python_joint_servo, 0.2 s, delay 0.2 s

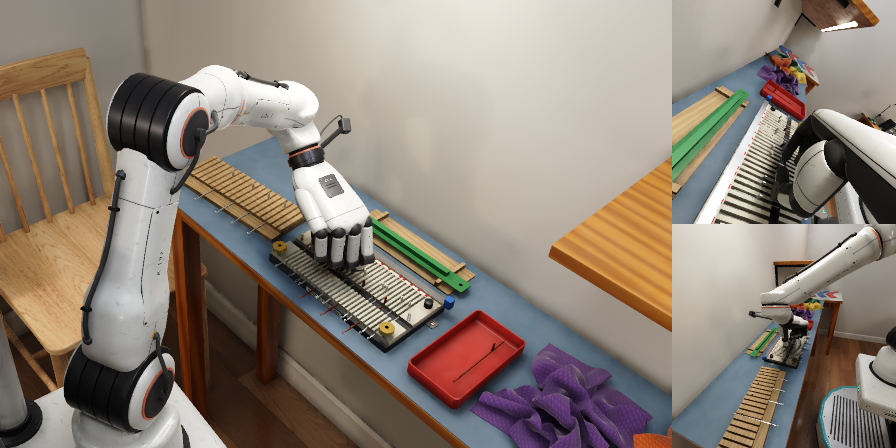R joints -28 15 105 -68 103 99, 523 78 40, -1 -9 -100, -4 -100 9, 3, tips 24 49 155, 25 85 157, 9 61 105, -14 57 94, -30 56 84. Torso joints 339. Base. Camera -182 -648 936, 53 57 -62, 77 -63 8
arm.servo_j([-0.482, 0.266, 1.831, -1.185, 1.798, 1.723])
arm.gripper.move(0.003)
arm.move_thumb(0.024, 0.049, 0.155)
arm.move_index(0.025, 0.085, 0.157)
arm.move_middle(0.009, 0.061, 0.105)
arm.move_ring(-0.014, 0.057, 0.094)
arm.move_little(-0.030, 0.056, 0.084)
torso.move(0.339)
base.move(0.000, 0.000, 0.000)

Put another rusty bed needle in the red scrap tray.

arm.servo_j([-0.480, 0.272, 1.836, -1.181, 1.785, 1.733])
arm.move_thumb(0.024, 0.049, 0.154)
arm.move_index(0.025, 0.084, 0.157)
